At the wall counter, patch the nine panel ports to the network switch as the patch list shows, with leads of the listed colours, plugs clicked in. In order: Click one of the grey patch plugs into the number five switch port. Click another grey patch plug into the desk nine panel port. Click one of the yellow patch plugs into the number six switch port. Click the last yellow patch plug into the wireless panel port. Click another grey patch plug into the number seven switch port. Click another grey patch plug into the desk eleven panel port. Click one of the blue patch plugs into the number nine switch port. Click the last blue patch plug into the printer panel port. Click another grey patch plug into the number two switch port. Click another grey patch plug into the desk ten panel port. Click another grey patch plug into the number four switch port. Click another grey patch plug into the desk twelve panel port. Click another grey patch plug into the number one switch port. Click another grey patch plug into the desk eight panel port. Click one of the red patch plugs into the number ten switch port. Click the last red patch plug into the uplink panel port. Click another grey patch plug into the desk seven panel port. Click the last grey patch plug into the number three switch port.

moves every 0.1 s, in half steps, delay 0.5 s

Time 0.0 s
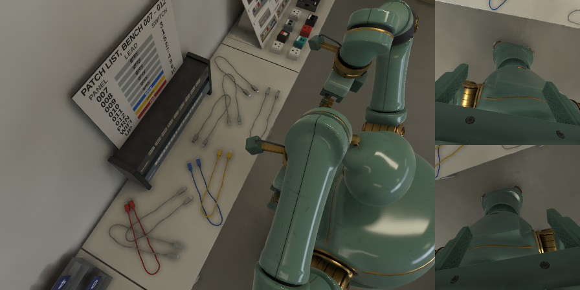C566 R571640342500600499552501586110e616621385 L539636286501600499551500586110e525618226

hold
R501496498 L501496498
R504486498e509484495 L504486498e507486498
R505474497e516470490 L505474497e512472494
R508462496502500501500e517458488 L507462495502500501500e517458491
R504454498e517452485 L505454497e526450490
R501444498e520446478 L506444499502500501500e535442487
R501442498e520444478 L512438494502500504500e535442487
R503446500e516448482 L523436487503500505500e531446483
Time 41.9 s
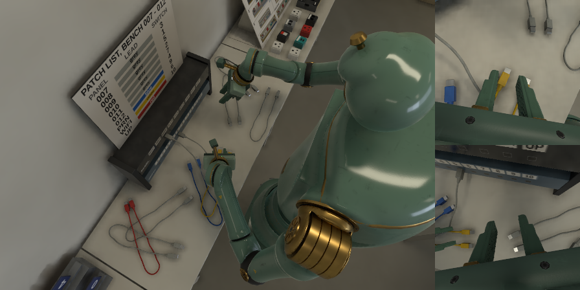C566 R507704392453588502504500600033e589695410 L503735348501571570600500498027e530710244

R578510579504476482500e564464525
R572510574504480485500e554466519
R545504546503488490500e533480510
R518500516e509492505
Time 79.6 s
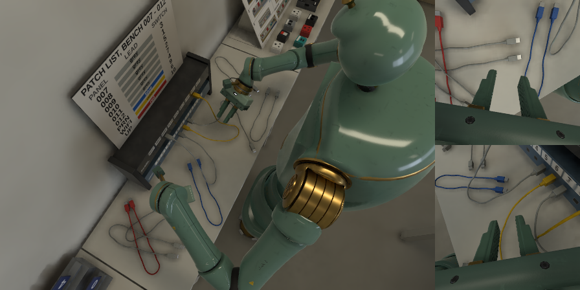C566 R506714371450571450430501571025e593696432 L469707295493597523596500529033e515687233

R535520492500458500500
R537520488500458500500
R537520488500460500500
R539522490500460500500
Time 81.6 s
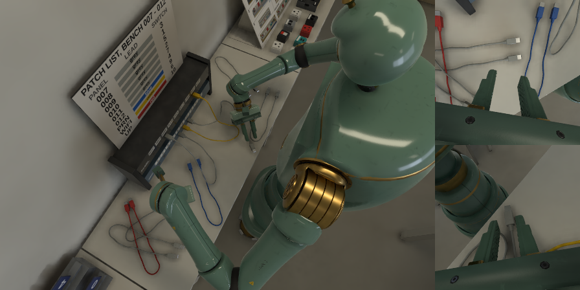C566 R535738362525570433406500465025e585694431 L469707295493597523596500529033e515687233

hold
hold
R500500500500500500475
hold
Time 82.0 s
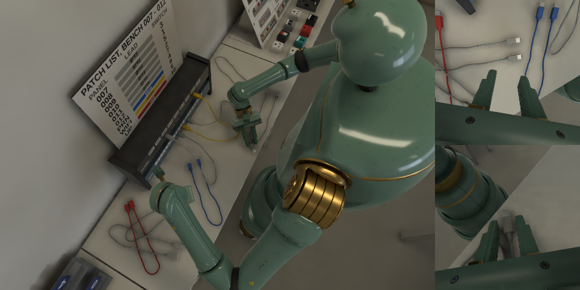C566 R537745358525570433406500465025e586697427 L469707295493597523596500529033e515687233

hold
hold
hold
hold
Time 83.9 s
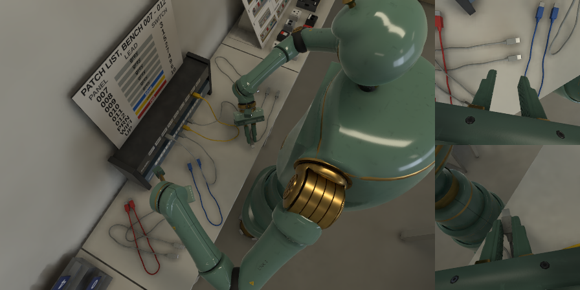C566 R534734357513571430402500482014e581684440 L469707295493597523596500529033e515687233

R465478503500538500500
R466478504502538501500
R466480504500540500500
R466478504500540500500
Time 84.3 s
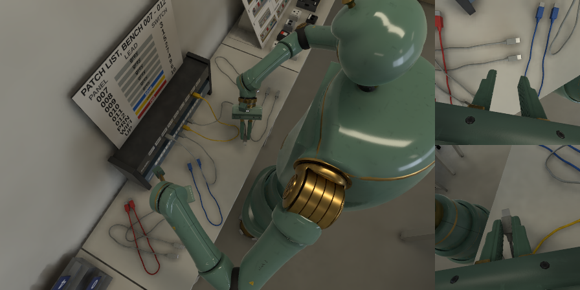C566 R527729358493571429401501510014e585682443 L469707295493597523596500529033e515687233

R466478501500538500500
R465478503502538501500
R465478503502540501500
R468478502500540500500
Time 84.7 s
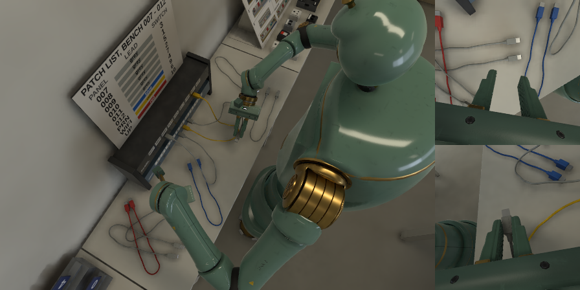C566 R520724359474571434407501537014e586682444 L469707295493597523596500529033e515687233

R466478504500540500500
R465478503500540500500
R465478503502540501500
R465478503502538501500
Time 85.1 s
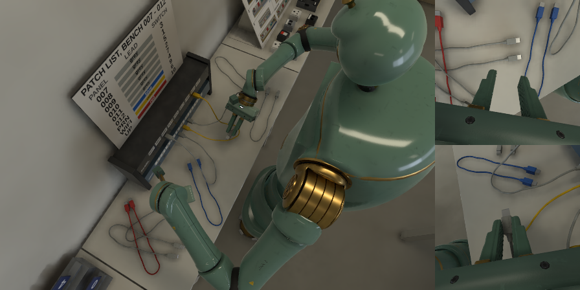C566 R512720360457571444421501561014e586684442 L469707295493597523596500529033e515687233

R466478504500538500500
R466478504500540500500
R465478503502540501500
R465476503502540501500
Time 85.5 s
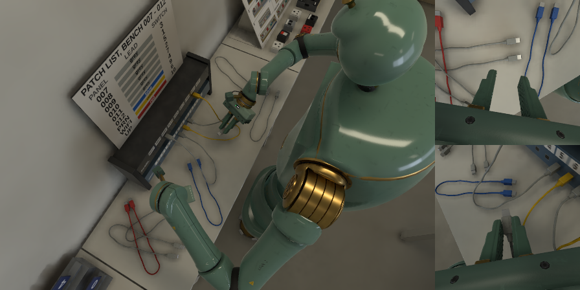C566 R505715361443571458441501581014e584689437 L469707295493597523596500529033e515687233

R466476501500540500500
R468476502500538500500
R466478504500538500500
R465478503502538501500
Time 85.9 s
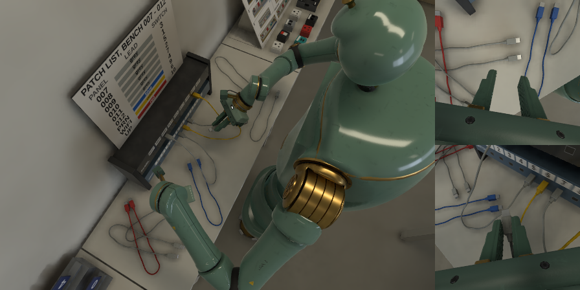C566 R498711362434571475465501594014e579693429 L469707295493597523596500529033e515687233

R466476501502540501500
R466476501500538500500
R468478502500538500500
R465478503500538500500
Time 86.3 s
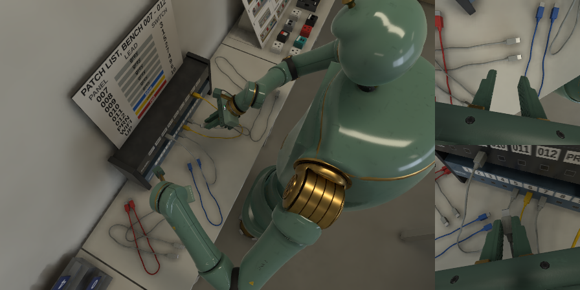C566 R491706362430571494493501600014e572697417 L469707295493597523596500529033e515687233

R468486502502538501500e467486438
R470504502502532501500
R475524503502522501500
R475538509500510500500
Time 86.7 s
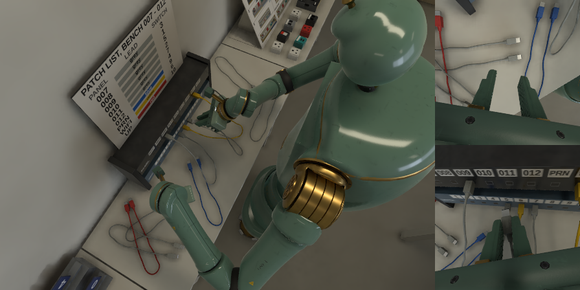C566 R483702363431571514521501598014e565698402 L469707295493597523596500529033e515687233

R479538511
R487524507
hold
hold
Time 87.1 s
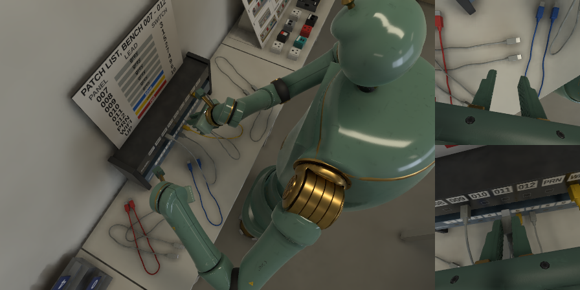C566 R476701364437571531544500590014e559696390 L469707295493597523596500529033e515687233

hold
hold
hold
R499498502
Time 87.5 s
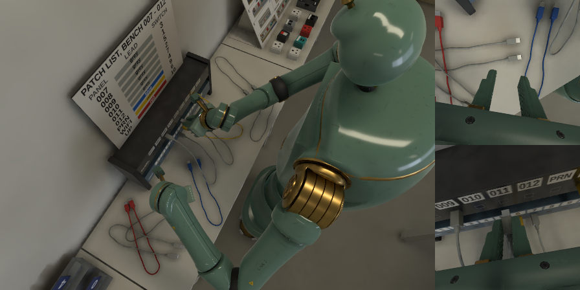C566 R473708366438571533547500588014e558694391 L469707295493597523596500529033e515687233

R495498503
R492498507
R491498505
R491498505
R491498505
R491498505
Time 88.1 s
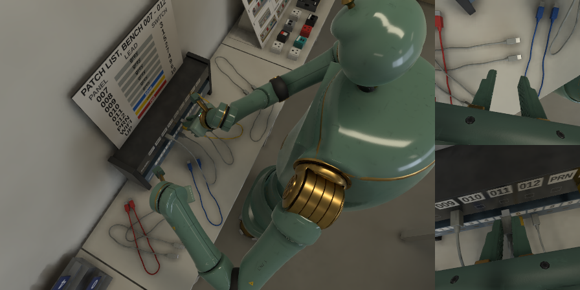C566 R472708366438571533546500589014e557694391 L469707295493597523596500529033e515687233

R492500507
R492500504
R492500504
R491500505
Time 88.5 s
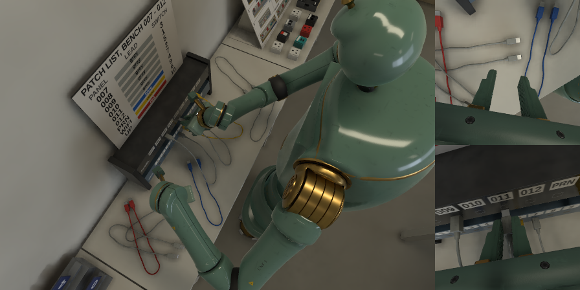C566 R470707367438571533546500589014e556693392 L469707295493597523596500529033e515687233

R488500509e491490508
R487500507e491488508
R488500509e492490507
R484500510
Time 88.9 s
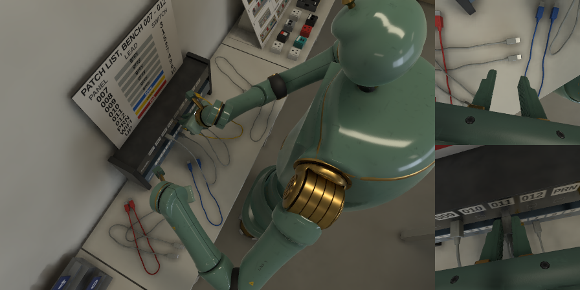C566 R469707368438571533546500589014e555692392 L469707295493597523596500529033e515687233

R481502511
R488502509
R496500505
R502500501
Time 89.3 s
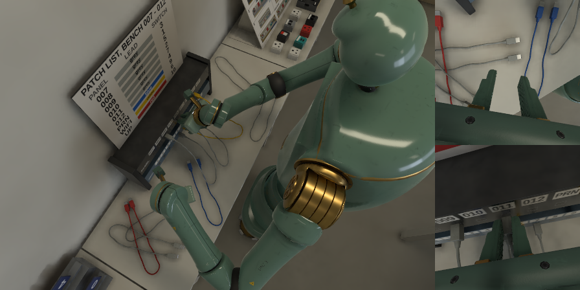C566 R468707368438572532546500589014e554691393 L469707295493597523596500529033e515687233

R503500500
hold
R503500500
hold
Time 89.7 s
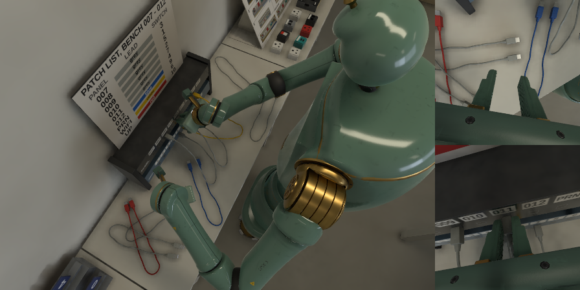C566 R466707369438571532546500589014e554690393 L469707295493597523596500529033e515687233

hold
R503500500500502500511
hold
hold
hold
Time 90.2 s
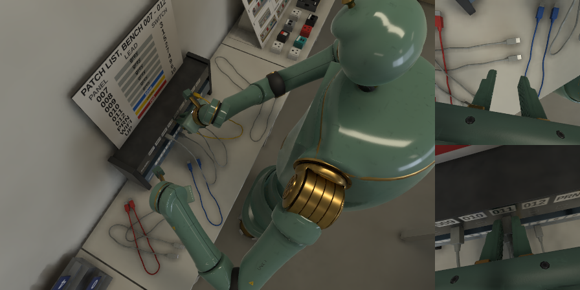C566 R466707369437571533546500589014e554691393 L469707295493597523596500529033e515687233

L504510508504500501490
L511534531518498506500
L519556550528498509500
L524568557534498512500e617608604
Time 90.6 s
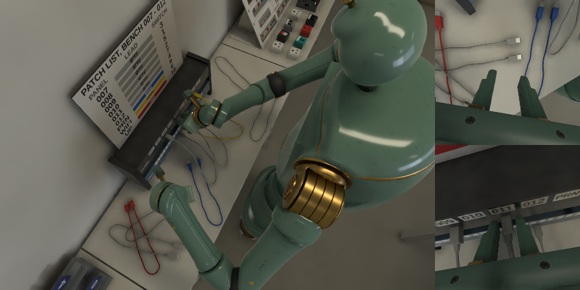C566 R467707369437571533547500588025e554691393 L469707295493597523596500529033e515687233

R508490499 L522568556534498512500e624590618
R526468490498498499500 L524570557534498512500e622564616
R545454492500496497508 L522568556534498512500e613538602
R562462515498490493500 L522570556534496512500e603520589
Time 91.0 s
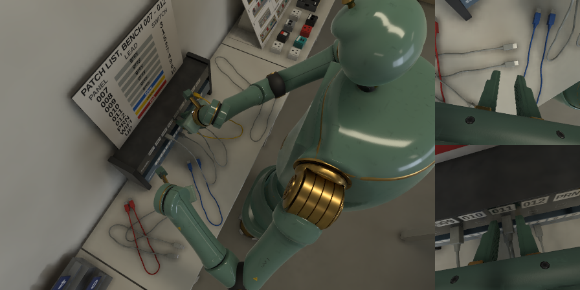C566 R467708369438571533547500588025e554691393 L470712299490594531596500529023e519692236

R569478544497486490500 L519568553527496511500e584508574
R572494567494482488500 L516560551517498508500e560502560
R572504577496480486500 L515544552509500505500e535500540
R572508580497480485500e560526557 L516524561e518500519
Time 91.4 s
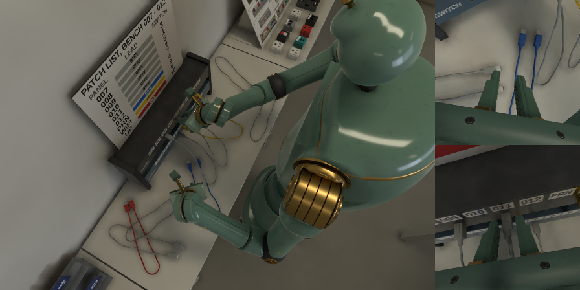C566 R470703368438571532546501589025e555692392 L474726311483583553595500530023e543710258

R572508580497478485500e559520554 L517508569e510500510
R572510580497478485500e562516554 L517502572e503500505
R574510581498478483500e561510555 L515500562e503500510
R574512581498478483500e561502561 L510498533e502500507
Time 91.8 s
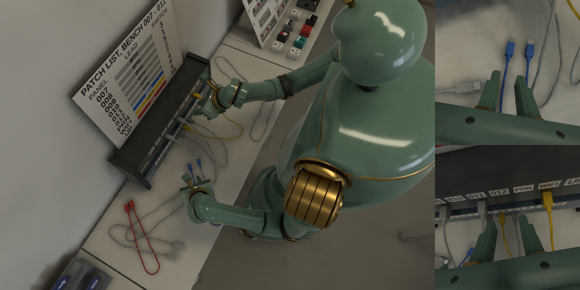C566 R484699377439576523536501593033e564698396 L478739322478572566595500531023e560713273

R574512581498478483500 L504498511
R575512579498480483500
R575512579498478483500e571482568
R577512581501478483500e575478564
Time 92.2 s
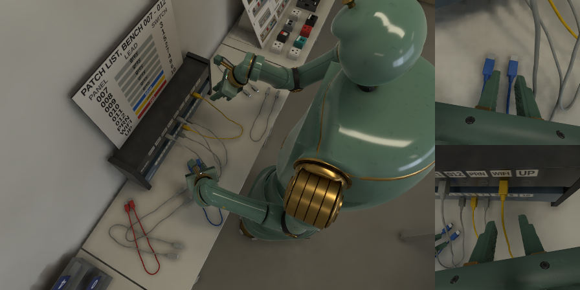C566 R499701393444582512521501598033e577703408 L481741336478571567595500531023e562713276

R575512582501478483500e575474556
R574512581501478483500e574470551
R577512581501478483500e575468544
R577512581502478484500e571468536
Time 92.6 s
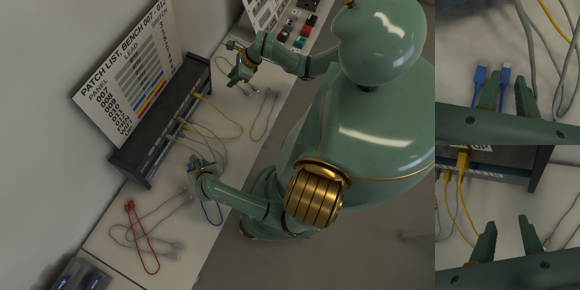C566 R515703409453588502506500600033e590702421 L482741338478571567595500532023e562713277

R577512581502478484500e571464536
R577512581504478482500e572454538
R565508569504480485500
R538504540
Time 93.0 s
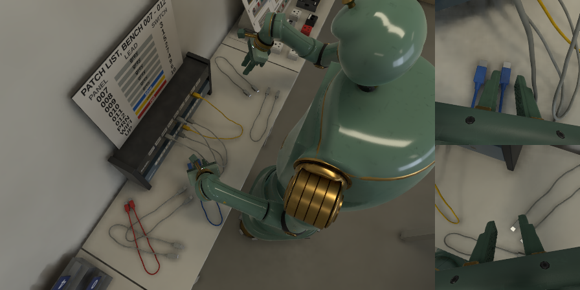C566 R530705425463593496490500599033e606698432 L482741338478571567595500531023e562713277

hold
hold
hold
hold
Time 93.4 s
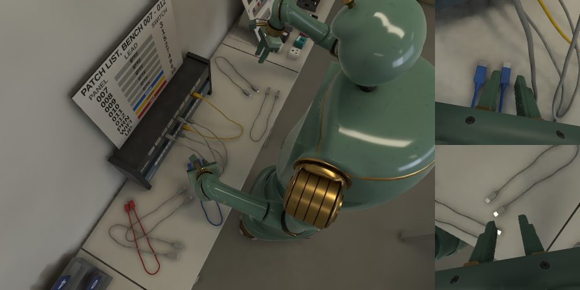C566 R546707442475596493474500596033e621690439 L482741338478571567595500531023e562713277

L500500500502498501500
R500498500 L498502503512498504500
L496506505522498507500
L496516505518498506500
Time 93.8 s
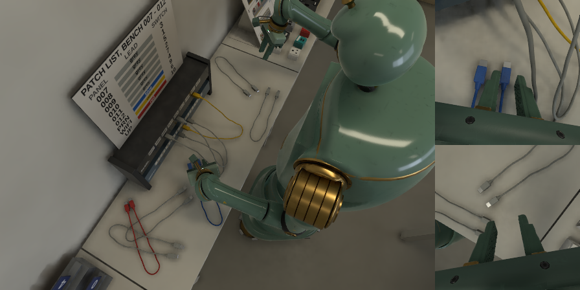C566 R549708445477597493471500596033e625688441 L482741338478571567595500532023e562713277

L495522506509498505500e503500492
L498516506e499500492
hold
hold
L501500498500500500477
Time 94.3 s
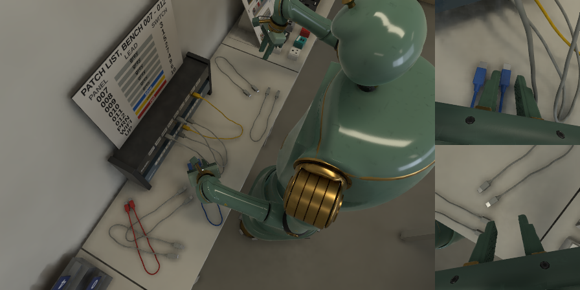C566 R549708445477597493471500596033e625688441 L481742339475565572595500532023e564713277

hold
hold
hold
hold
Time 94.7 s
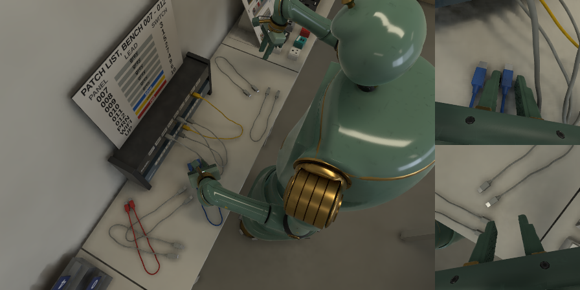C566 R549707445477597493471500596033e625688441 L481745340473561574594501533023e564713275

hold
L498498499e490500480
Le474498442
Le460494415
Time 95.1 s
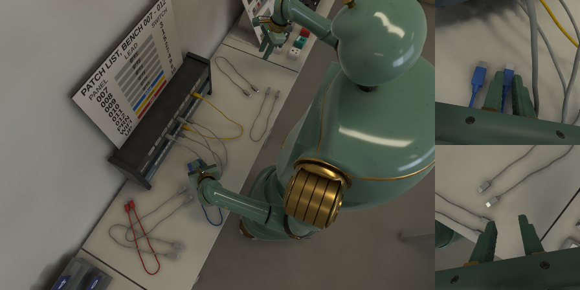C566 R549708445477597493471500596033e625688441 L481745340473561574594501533014e564713275

L500500500e452488409
Le444482413
L498498499e439476419
L498498499500500500500e437472425
Le435468434
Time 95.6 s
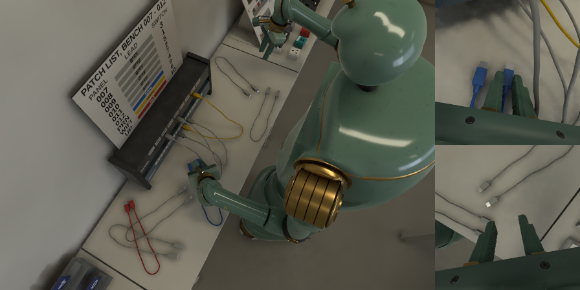C566 R549708445477597493471500596033e625688441 L481745340473562574594501533014e562713270

Le433466443
Le434464451
Le437462458
L499498494e437458463
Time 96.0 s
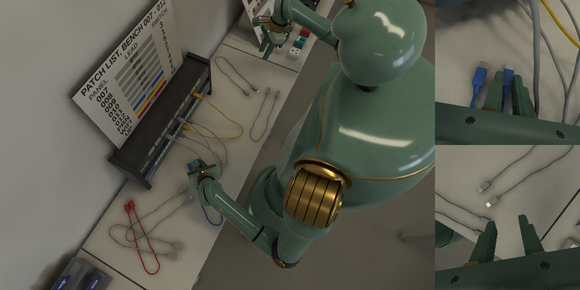C566 R549708445477597493471500596033e625688441 L481745340473562574594501533014e551709253

L499494469496506499500e440448453
L497488439490512497500
L498478422487518494500
L501468422487520494500
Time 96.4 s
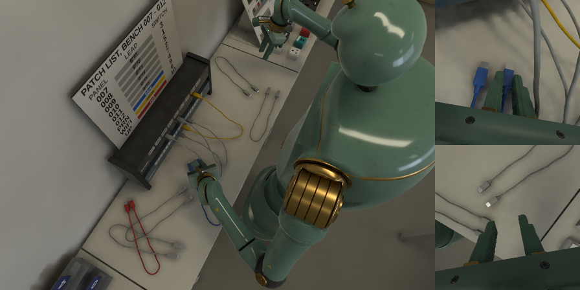C566 R549708445477597493471500596033e625688441 L481745340473562574594500534014e538703241

L510442439490522497500
L522418462494522498500
L537408498497516500500
L548412533
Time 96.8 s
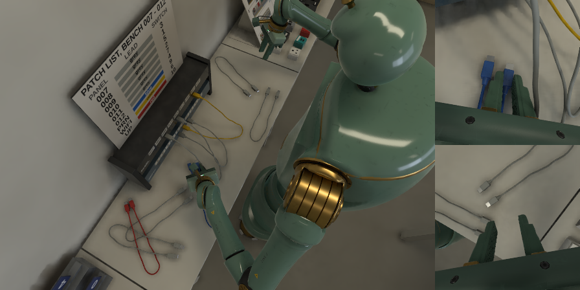C566 R549708445477597493471500596033e625688441 L480744334477565573595501530014e526692231

L554424560500500500500
L554436573501494498500
L545446586503484500500
L531452593504474501500
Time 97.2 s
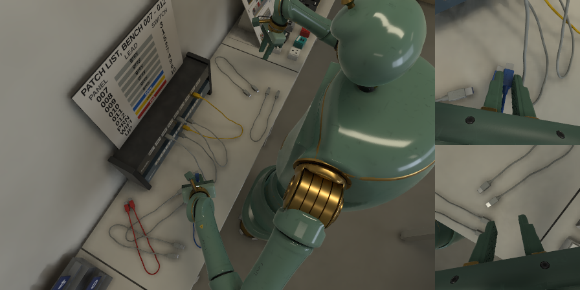C566 R549708445477597493471500596033e625688441 L482733321488571570599500517014e516672219

L514460595503466502500e515616624
L500470591503462502500
L494474589505460504500
L493476586506460502500
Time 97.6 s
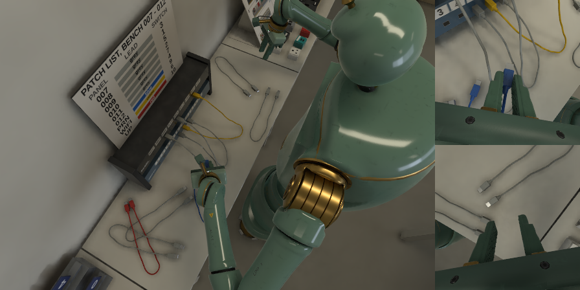C566 R549708445477597493471500596033e625688441 L493717331489571570599500515014e515675222

L493476586505460504500
L493480586505462504500
L493480586505462504500
L493480586505462504500
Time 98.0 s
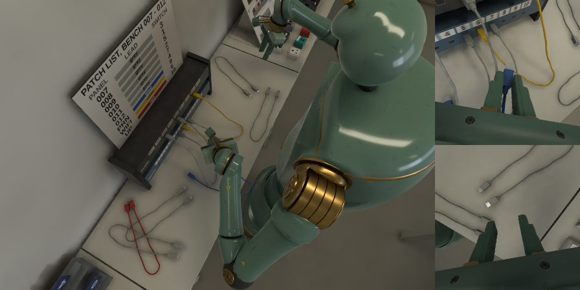C566 R549707445477597493471500596033e625687441 L497709350474569567593500536014e517697245

L495478588502460504500
L496480586502462504500e523478620
L497490579502464504500e505470598
L494504569503470505500e489466575
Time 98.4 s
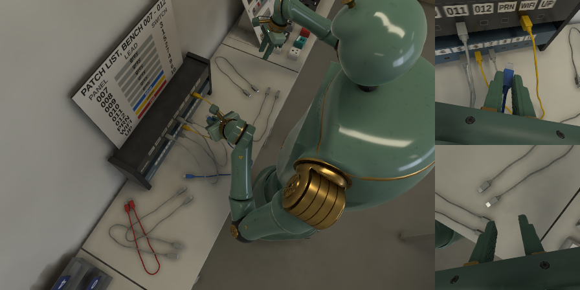C566 R549708445477597493471500596033e625688441 L495704368454566560580500561014e524708275

L497528543502482504500e486480534
L498548516e487496497
L498562499e489508476
L498562496e491508475
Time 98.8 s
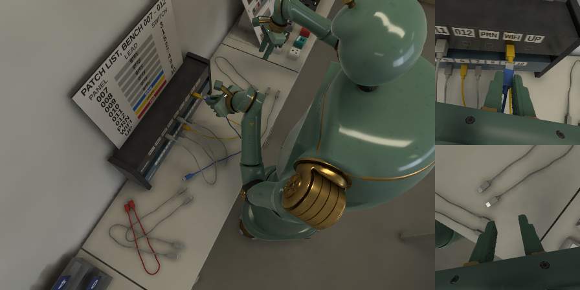C566 R549708445477597493471500596033e625688441 L494700387438563546560500580014e532707302

L500560497e500510480
L501560498e504508482
L501558496e499508482
L496552492500500500500e492504481
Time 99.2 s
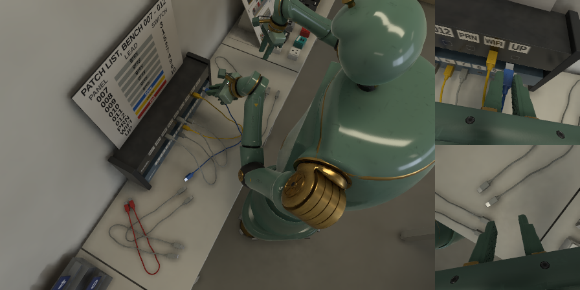C566 R549708445477597493471500596033e625688441 L493704397430561537547500588014e530703311

L485540483
L476526476
L478526480
L483534492
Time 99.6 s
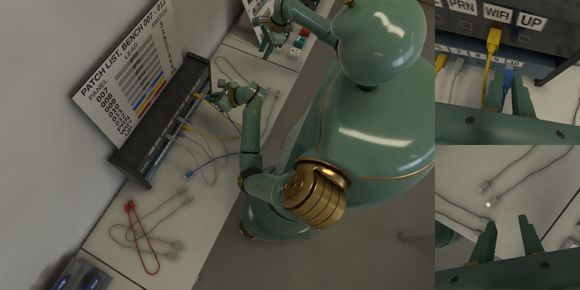C566 R549708445477597493471500596033e625688441 L493716396430561537547500588014e530705307

L492526501
L497510500
hold
hold
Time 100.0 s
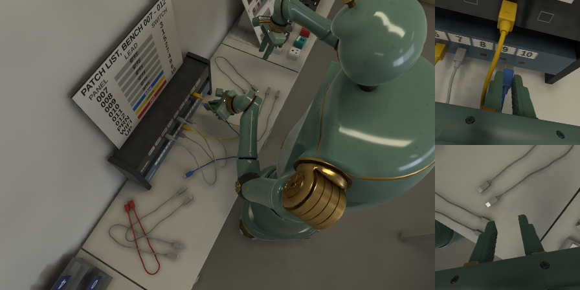C566 R549708445477597493471500596033e625688441 L490725393430561537547500588014e527705302

hold
L500500500
L496500502498500499500
L492498504498500496500
